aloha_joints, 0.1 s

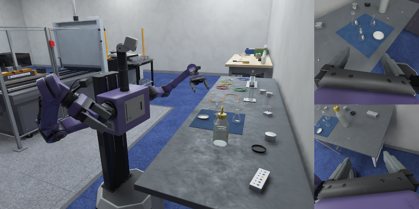R joints 160 90 69 81 74 125 -74, 426 -513 248, 58 49 -65, 61 -79 -4, 94. L joints 137 112 82 114 90 99 -70, 406 431 143, 61 -55 -57, -73 -67 -13, 94. Torso joints 548. Base. Camera 971 -971 544, -53 78 -33, 83 56 -3
[2.388, 1.958, 1.427, 1.984, 1.572, 1.729, -1.215, 1.00, 2.795, 1.565, 1.203, 1.417, 1.296, 2.189, -1.283, 1.00, 0.548, 0.000, 0.000, 0.000]

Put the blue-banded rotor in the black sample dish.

[2.389, 1.962, 1.429, 1.986, 1.572, 1.731, -1.217, 1.00, 2.798, 1.567, 1.206, 1.421, 1.293, 2.192, -1.283, 1.00, 0.548, 0.046, 0.000, -0.001]
